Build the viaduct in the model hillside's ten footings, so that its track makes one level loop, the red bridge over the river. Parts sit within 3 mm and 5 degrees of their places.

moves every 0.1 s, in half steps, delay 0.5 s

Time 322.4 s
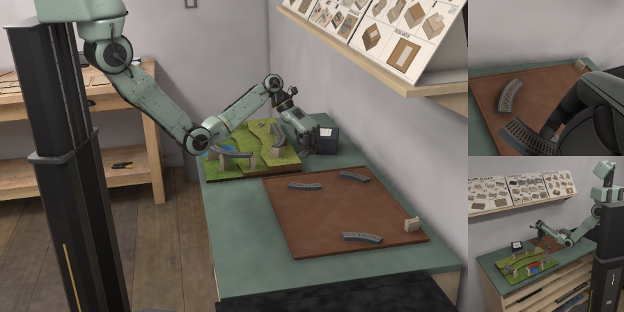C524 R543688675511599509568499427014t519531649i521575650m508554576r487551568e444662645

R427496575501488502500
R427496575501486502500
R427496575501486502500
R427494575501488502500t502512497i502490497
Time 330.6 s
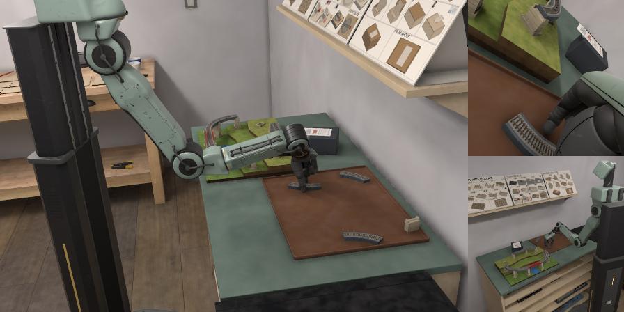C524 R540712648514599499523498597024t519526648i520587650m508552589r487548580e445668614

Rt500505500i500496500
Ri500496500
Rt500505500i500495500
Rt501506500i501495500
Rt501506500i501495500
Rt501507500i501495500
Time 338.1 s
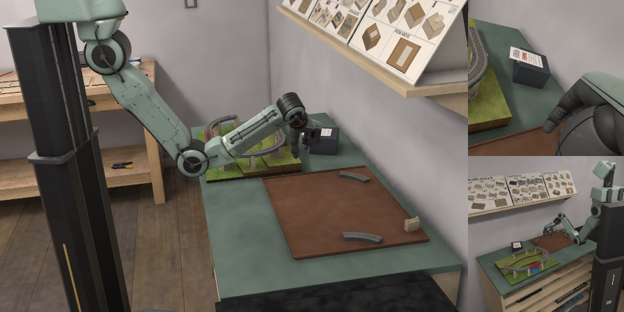C524 R539680649493598520568490572025t519526649i520587650m508553590r487548580e449666613

R529494458508534500500
R526494456508534500500
R526494456509534501500
R526494456509534501500
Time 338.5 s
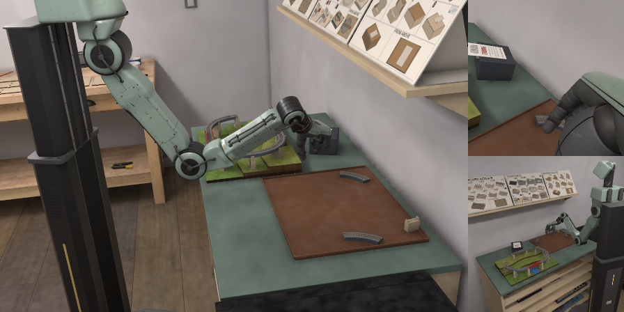C524 R546679640496596528585489551025t519526649i520587650m508553590r487548580e448666609

R526496456508534500500
R526496456508534498500
R524494457508534498500
R524494457510534497500
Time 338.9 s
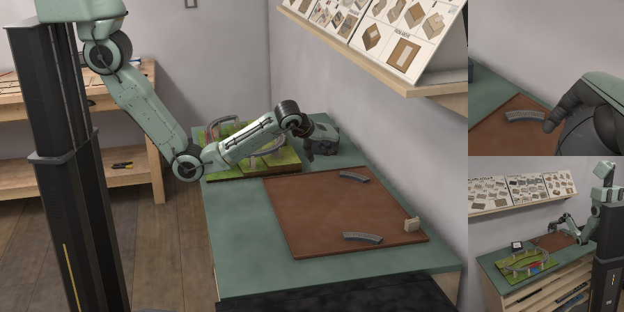C524 R552678630503594535596487526025t519526649i520587650m508553590r487548580e446667607

R524496457510534497500
R524496457507536496500
R524494457507536496500
R524494457507534496500
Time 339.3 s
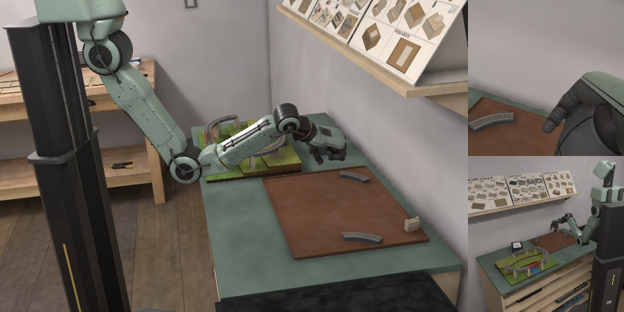C524 R559676621513591539599486499025t519526649i520587650m508553590r487548580e445667605

R524494457506534494500
R523494459506534494500
R523496459506534494500
R522496462504532492500
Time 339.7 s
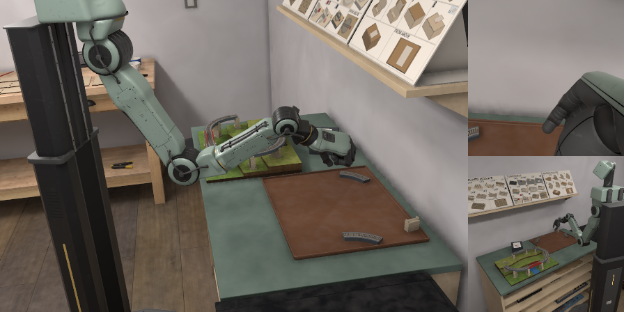C524 R565675611526588541595485472025t519526649i520587650m508553590r487548580e443668605

R518496465504530492500
R516496472503524495500
R514496479501518497500
R507498489501510497500
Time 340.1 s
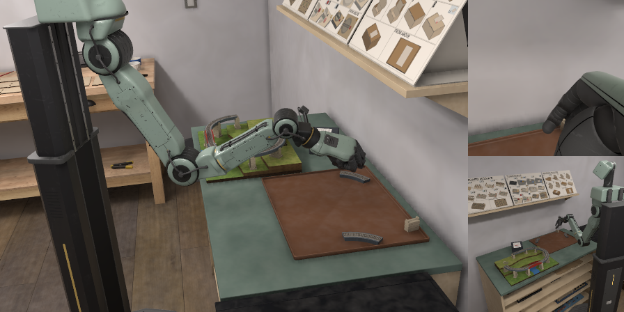C524 R571674601540584537583484447025t519526649i520587650m508553590r487548580e443668605

hold
hold
R500500500
hold
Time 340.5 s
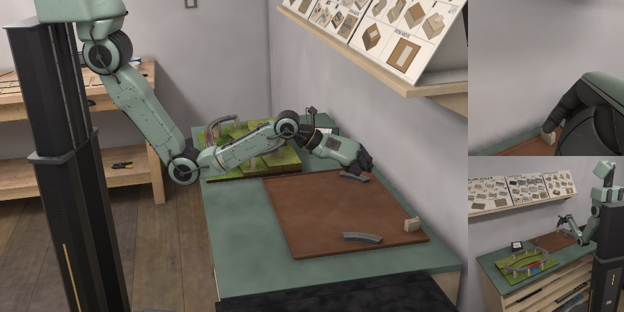C524 R575673594549581531571483432025t519526649i520587650m508553590r487548580e444668605

R500508500e500508500
R500520500e500520500
R500534500e500534500
R500544500e498542501
R500552500e496544501
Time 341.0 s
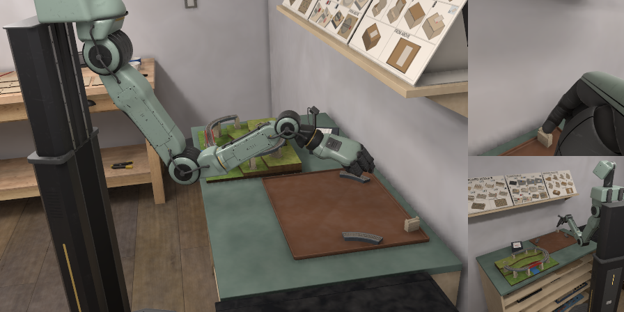C524 R575673594550581531570482431025t519526649i520587650m508553590r487548580e444668606

R500548500e498542501
R500542500e500540500
R500538500e500540500
R500536500e502540499
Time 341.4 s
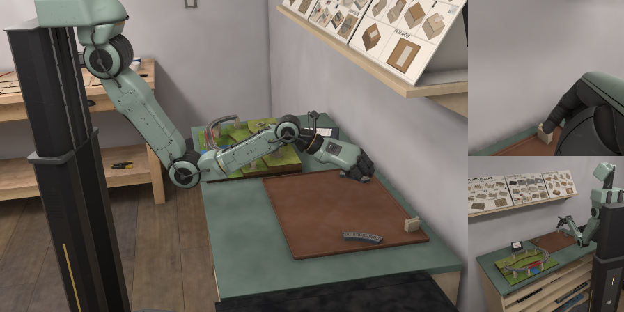C524 R575679594550581531570482431025t519526649i520587650m508553590r487548580e444675606

R500538500e500540500
R500540500e500540500
R500540500e500540500
R500538500e500540500
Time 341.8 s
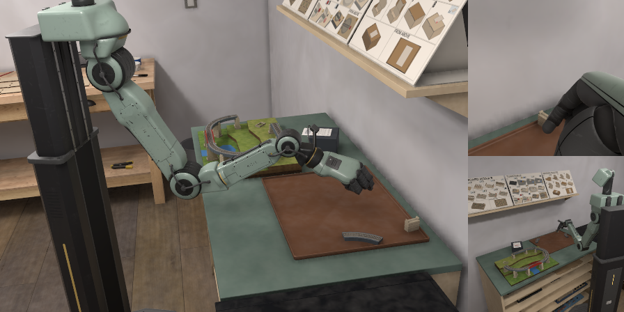C524 R575689594550581531570482431025t519526649i520587650m508553590r487548580e444684606

R500532500e502538499
R500520500e504532501
hold
hold
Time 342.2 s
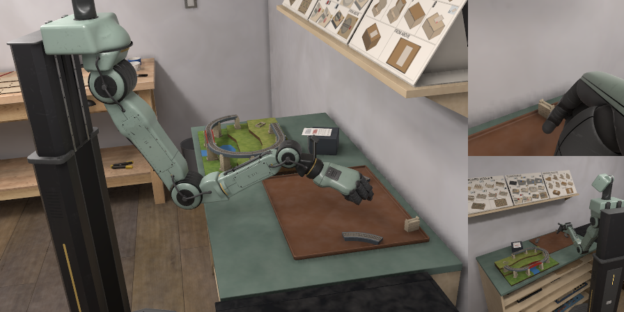C524 R575698594550581531570482431025t519526649i520587650m508553590r487548580e444693606

hold
hold
hold
R516498491501508504500t500503500i500496500
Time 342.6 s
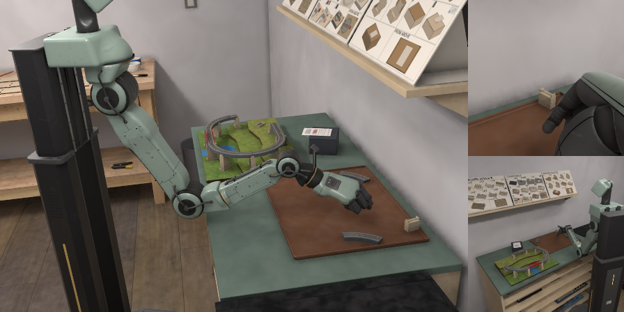C524 R575704594551581531570482431025t519526649i520587650m508553590r487548580e444699606

R534492481504514505500t500506500i500494500
R549488474504520507500i500494500
R557486468505524509500t500505499i500495499m500500499
R564482463507528508500t500501500i500498500m500499500
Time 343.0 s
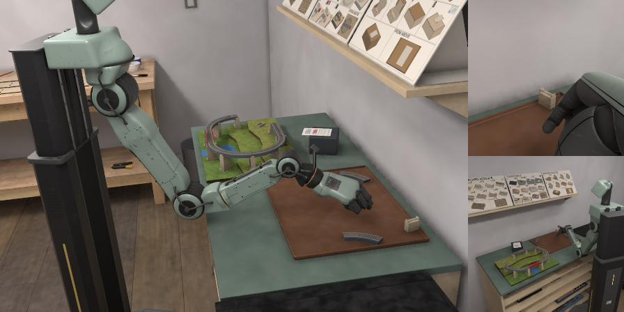C524 R575704594550581531570482431025t519526649i520587650m508553590r487548580e444699606

R565482461507530508500m500499500
R567484460507528508500m500500501
R565486461509528508500
R558490463508526506500t500501500
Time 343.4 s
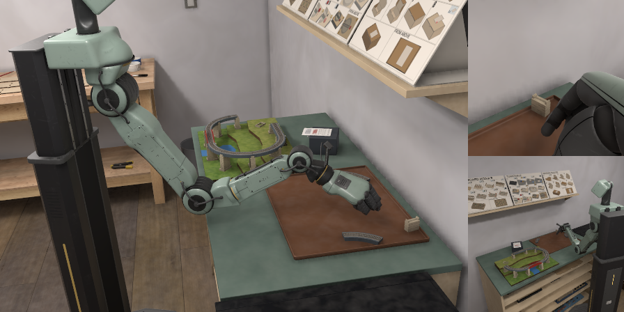C524 R585702588550582526561488421016t520532649i520581650m508553589r487548580e456692605

R551494467506522505500
R536506476503518503500
R522516485503512501500
R510514493501506502500
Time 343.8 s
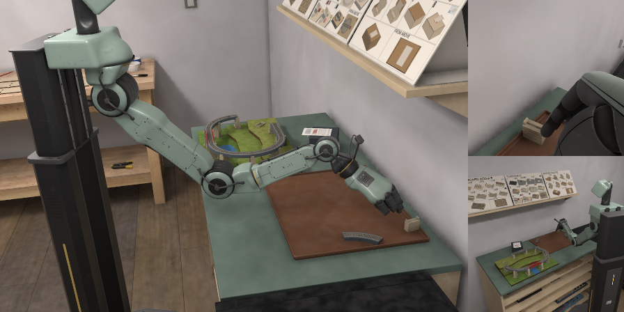C524 R600699579550584521543498410015t519531649i520580650m508552590r487548580e473676603

R503504497
hold
hold
R500528500499500498500
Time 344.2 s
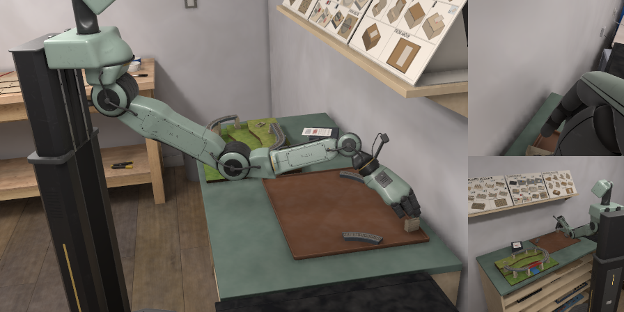C524 R609700574550585518531503405014t520532649i520580650m508552590r487548580e483663602

R500552500
R499548498
R501526497
R500510500
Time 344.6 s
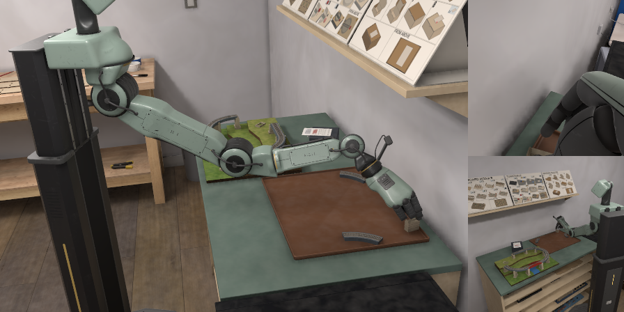C524 R609700573549585518530503405014t520532649i520580650m508552590r487548580e483662602

hold
hold
hold
Rt500504500i501495500
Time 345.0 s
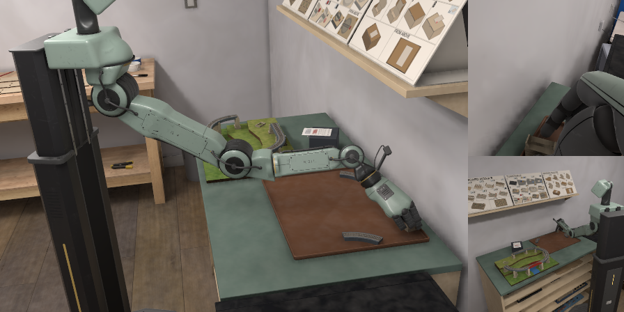C524 R610710573550585518530502405014t520532649i520580650m508552590r487548580e483663602

Rt500506500i501493500
Ri501493500
R500500500t500505500i501493500
Rt500505500i501494500
Rt500502499i500497499
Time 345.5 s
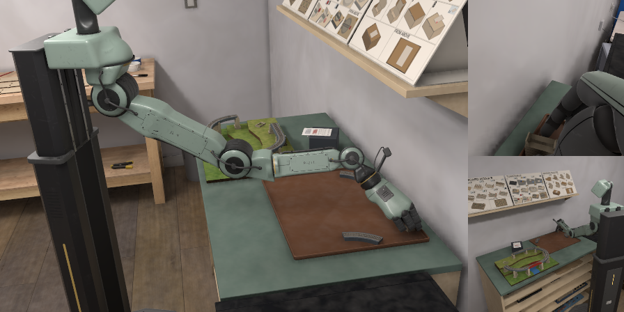C524 R610710573550585518530502405013t520533649i520579651m508552590r487548580e483663602

Rt501507498i501493497m500500498r500500498
Rt501511496i502488495m500499496r500500496
R500500500t501513496i502487496
Rt501513496m500500496r500500496
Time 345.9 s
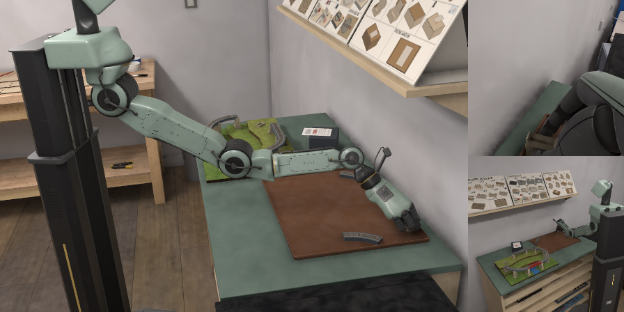C524 R610710573550585518530502405005t520538649i521572651m508552590r487548580e483663602

Rm500500496r500500497
Rm500500496r500500497
Rm500500496r500501497
R500486500
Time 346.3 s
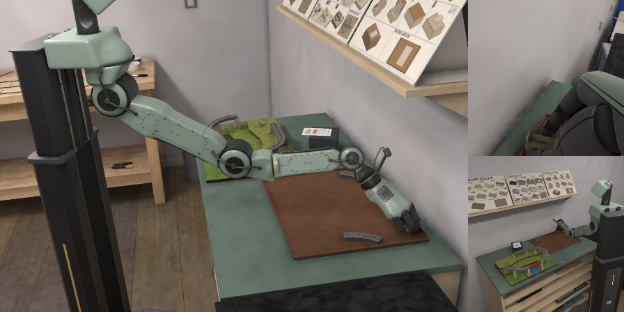C524 R610710573550585518530502405003t520539648i522571650m508552587r487548576e483663602

R498460501m500500496r500501497
R494434508
R485418519m500500497r500501497
R473418534500498500500
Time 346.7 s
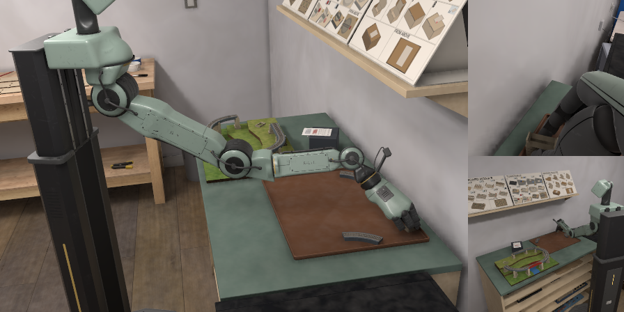C524 R610710573550585518530502405003t519539648i521571650m508552582r487549572e483663602

R461432548500494500500m500501498r500502499
R454448561501494502500
R445466572501494502500
R440482582501492502500
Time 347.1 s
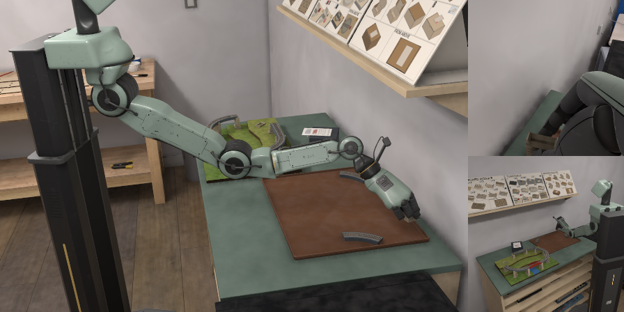C524 R608696575550585517530502405003t519539648i521571650m508552578r487550569e482664603

R438492584501492502500
R439498586501492502500
R439502586501492502500
R441504587501492502500
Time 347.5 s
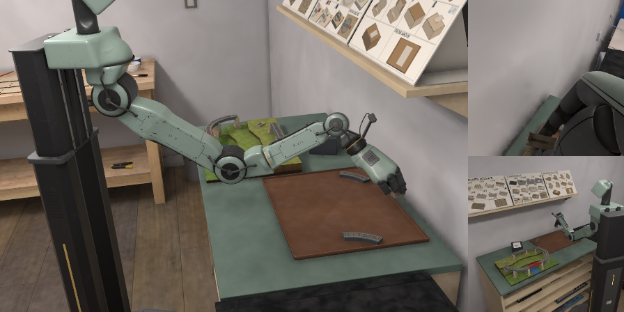C524 R598684588550584519533502406003t519540648i521571650m508553576r487552568e477672608

R441502587501492502500
R442502589501492502500
R442502589501492502500
R445502591501492502500
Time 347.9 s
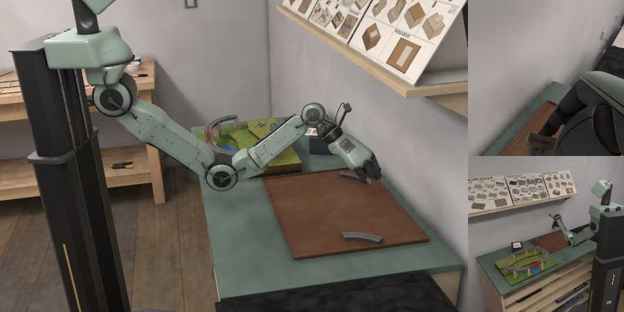C524 R584683606549584522538502408003t519540648i521571650m508553576r487552568e468682617

R445502591501492502500
R447502592500492500500
R447502592500492500500
R450502593501492502500
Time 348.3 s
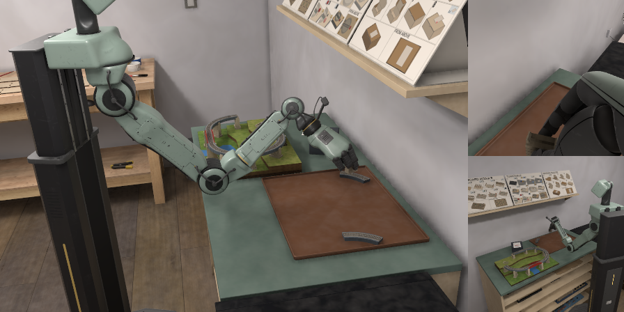C524 R570683626547585525543502410003t519540648i521571650m508553576r487552568e460688625

R450502593501492502500t503512497m500501499r500500499
R452502595501492502500
R454502594501492502500
R454500594501492502500
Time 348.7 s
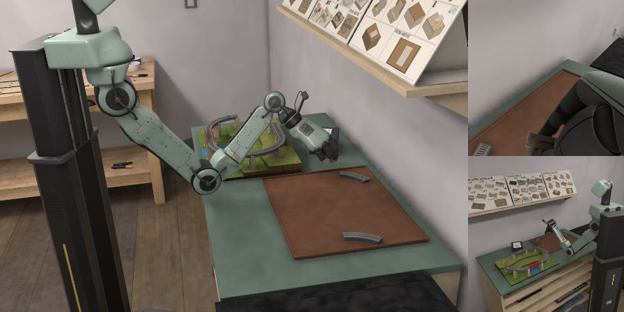C524 R558683646546584527549501413003t519540648i521571650m508553576r487552568e452692633

R454500594501492502500
R456500595502492499500
R459500597502492499500
R460500594500492500500
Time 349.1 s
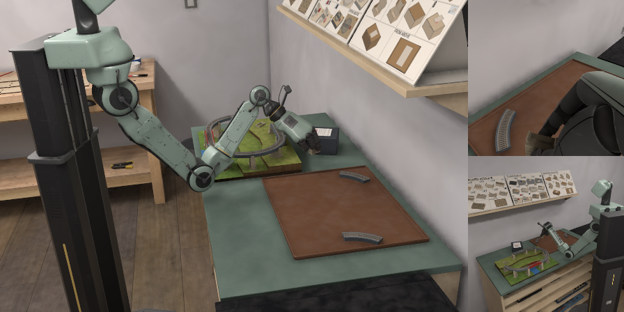C524 R547683667544585530553502415004t520539649i521571650m508554575r487552567e447693642

R461500596501492502500
R461500596501492502500
R463500597500492500500
R463500597500492500500
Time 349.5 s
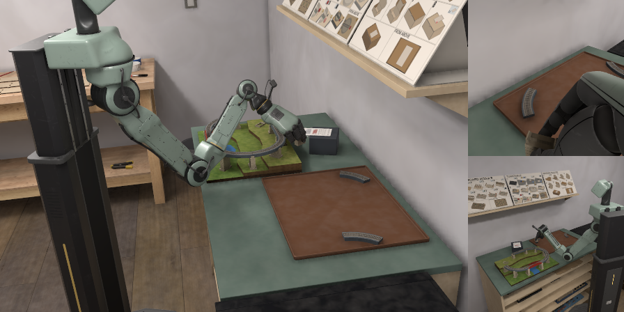C524 R537683689543584532558502419004t520539649i521571650m508554575r487552567e442692651

R465498597500492500500
R465500597502492499500
R468500598503494501500
R468500598501494502500
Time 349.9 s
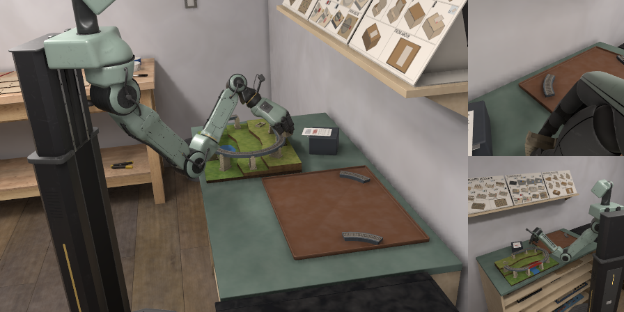C524 R529683710541585534562502422004t520539649i521571650m508554575r487552567e438689661

R468498598500492500500
R470500597502492499500
R470500599502492499500
R472504599502492499500
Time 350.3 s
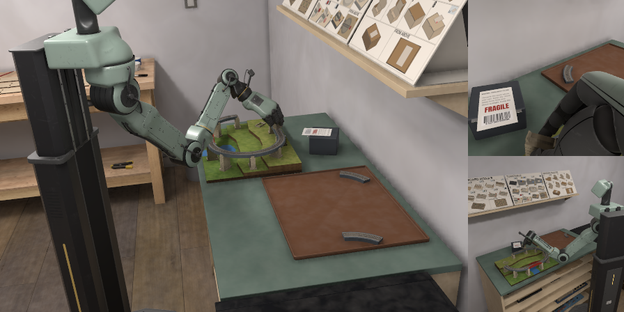C524 R521683733539585536566502425004t520539649i521571650m508554575r487552567e435683672

R474512598503492501500
R474522592501492502500
R479534580500494500500
R485544559502496499500
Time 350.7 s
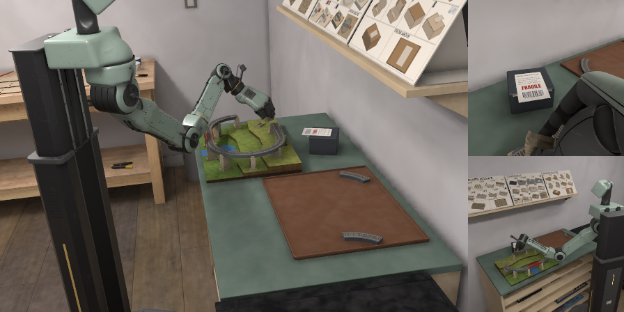C524 R514684755537585538570501429004t520539649i521571650m508554575r487552567e433673683

R492548534
R498540513
R501522502t501512497
hold
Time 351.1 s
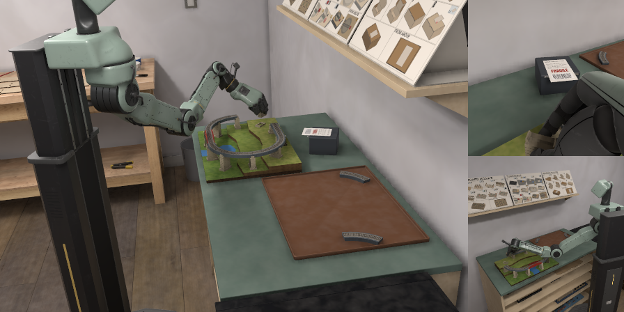C524 R508689776535585539573501432004t520539649i521571650m508554575r487552567e430661694

R501500497500498500500
hold
hold
R500506500500498500500
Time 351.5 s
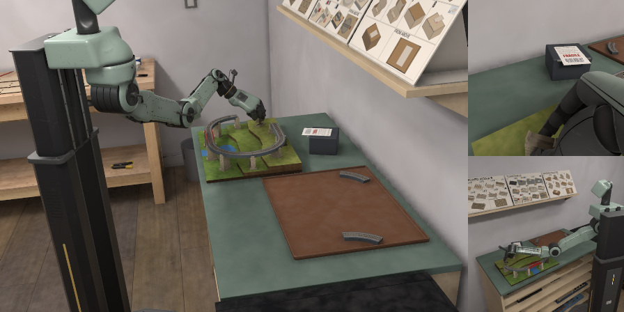C524 R507697781535585540574502433004t520539649i521571650m508554575r487552567e430658696

R500514500497494499500
R502516499
R502512499
R499508498
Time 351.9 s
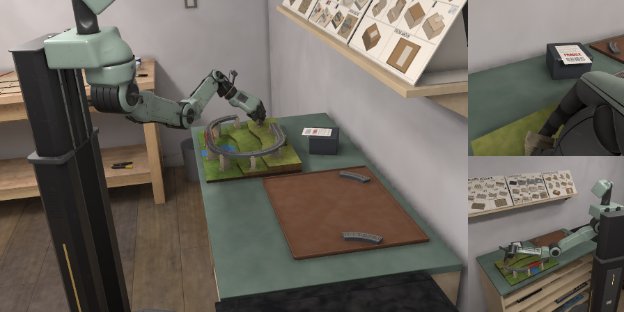C524 R507697780534585541574502433004t520539649i521571650m508554575r487552567e430659696

hold
hold
R500500500t500509497i501490497
R500502500t500503499i500497499
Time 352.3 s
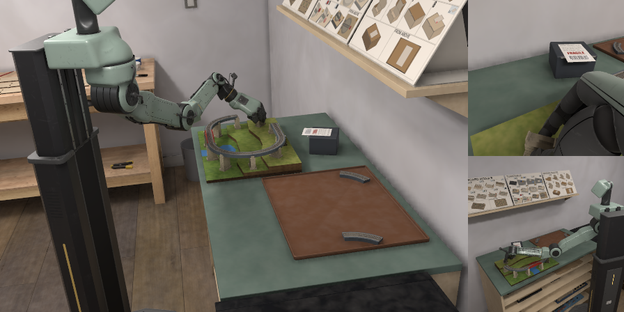C524 R507700781534585540576501435004t520539649i521571650m508554575r487552567e430660695

Rt500499500i500501500
hold
R500500500t500499500i500501500
R500498500t500499500i500501500
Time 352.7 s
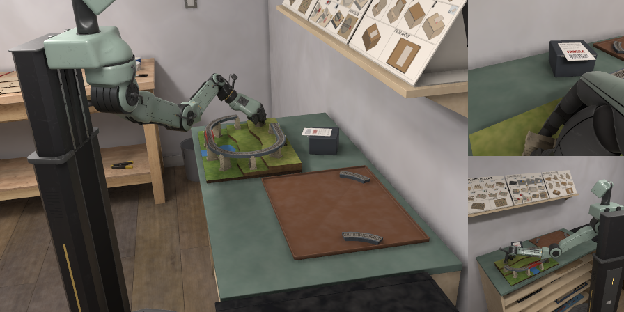C524 R507701780534585541576501435004t520539649i521571650m508554575r487552567e430660695

R500492500t500497500i500503500
R500486500t500494500i499507500m500498503r500499504
R501466497t500491500i499509500m500499505r500498506
R510446493498496501500t500491500i499510500m500499510r500499506
R535440477496488501500r500499507
R558444457493480504500m500500504r500499506
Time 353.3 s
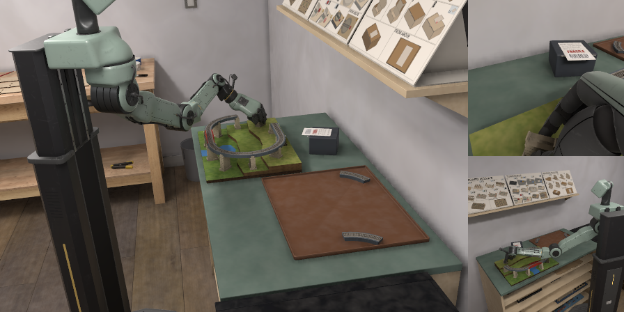C524 R507700780534585540576501435008t520536649i521574650m508554575r487552567e430660695

R574462441492472507500m500500503r500499505
R582480434492468507500m500500503
R583492430491468505500
R582498428490468503500m500500503
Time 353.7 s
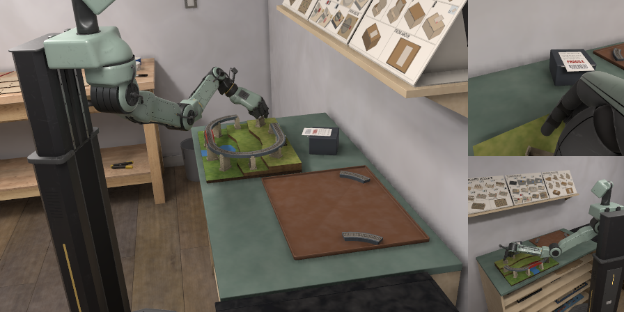C524 R510690778532586541579500439023t520527649i520585651m508552584r487550574e432661694

R579500425489468504500
R576502422489468504500
R574502420490468501500
R571502419490468501500
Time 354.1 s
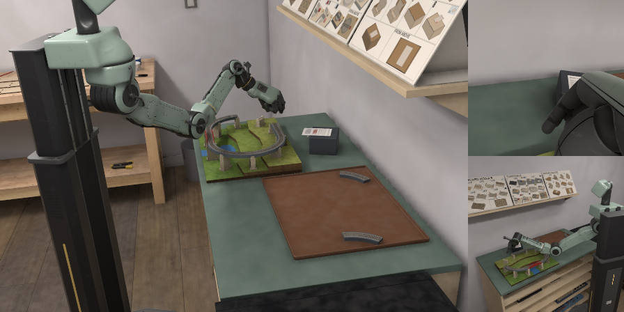C524 R527684764518590540591500458024t520526649i520586651m508552588r487549579e443666684

R569502418490468501500
R568502416489468499500
R563502413489468497500
R559502413489468499500
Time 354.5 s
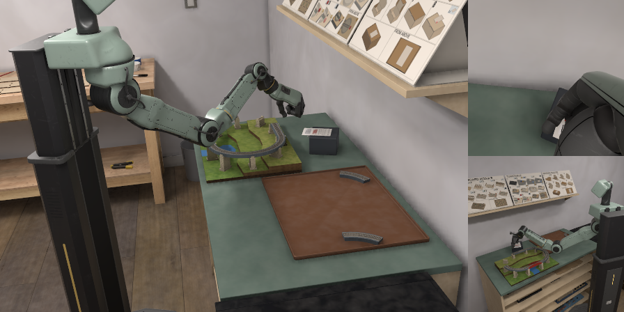C524 R544685747506593535598500482024t520526649i520586651m508552590r487549579e455668672

R556502411489468497500
R554502410489468497500
R549504407489468497500
R548502405490468495500
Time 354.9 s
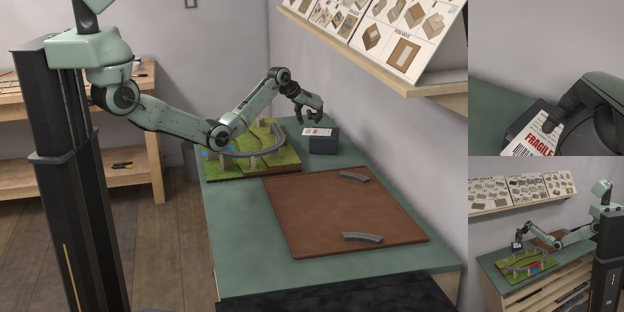C524 R559686728499596527600499508024t520526649i520586651m508552590r487549579e465667661

R544504405490468495500
R541504403490468495500
R538506402490468495500
R535510403491468492500
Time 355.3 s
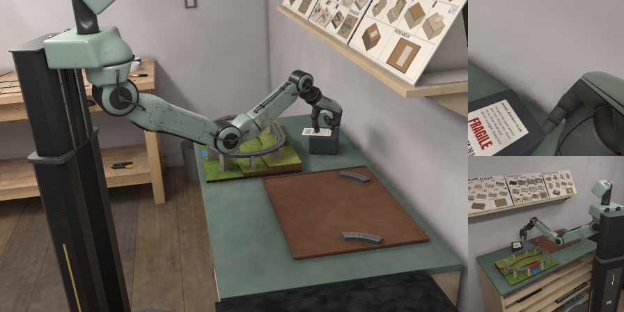C524 R571687707495598517595499533024t520526649i520586651m508552590r487549579e475664649

R529522405491470492500
R524538409492472494500
R519554427494476494500
R515562447496484495500
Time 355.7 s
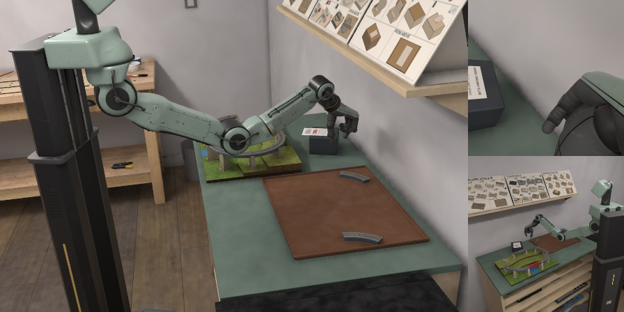C524 R580688685495600508583499555024t520526649i520586651m508552590r487549579e482659637

R506562471497492497500
R501550489499496498500
R499528498
R501508497
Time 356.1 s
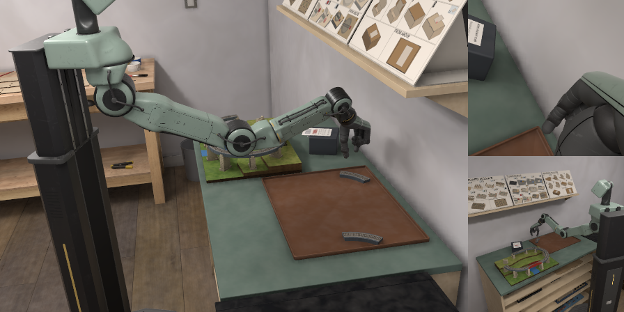C524 R586696666500600502569499572024t520526649i520586651m508552590r487549579e486657626

hold
hold
R499512503
R497524505498500501500
